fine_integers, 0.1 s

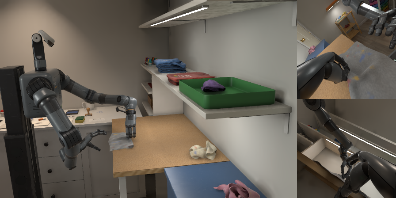R 355 0 845, 90 26 -35, 34 9 94, 96, tips 17 -11 122, 29 104 124, 6 105 124, -18 105 121. L 535 3 858, 0 1 -100, 9 100 2, 0, tips 19 -59 116, 25 -65 123, 6 -43 123, -13 -54 121. Base. Camera 426 -1634 1463, 14 97 -22, 99 -15 -4
35477,49,84486,12938,16981,11885,9600,1656,-1107,12245,2891,10442,12369,560,10504,12423,-1777,10466,12125,53490,335,85813,1346,31345,236,0,1929,-5852,11611,2518,-6488,12318,560,-4323,12261,-1315,-5351,12107,0,0,0

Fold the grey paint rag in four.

35506,37,84461,12940,16981,11884,9600,1672,-1095,12306,2869,10446,12367,560,10489,12424,-1813,10477,12123,52950,432,85751,1347,31349,245,0,2042,-6680,11149,2418,-5491,12002,560,-3830,11987,-1338,-5406,12107,0,0,-5
